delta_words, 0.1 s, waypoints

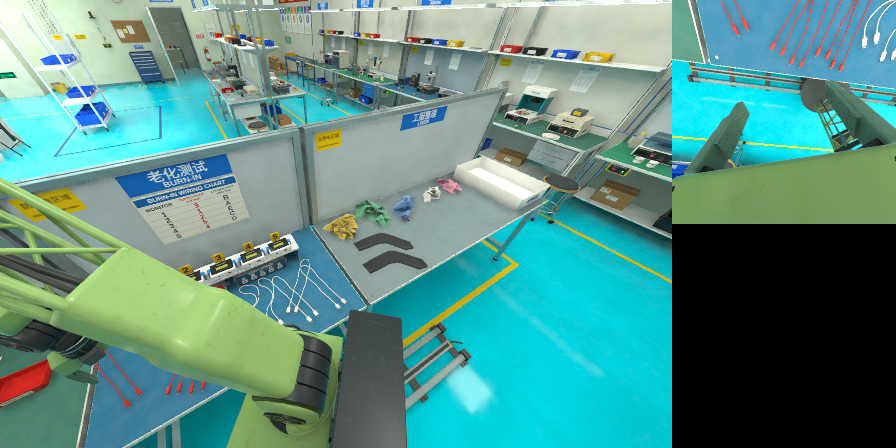R -616 711 201, 0 100 0, 61 0 79, 104. Base. Head -80 43. Camera 1100, 0 68 73, 100 0 0

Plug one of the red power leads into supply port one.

R right 0 ccw 1 B482485435
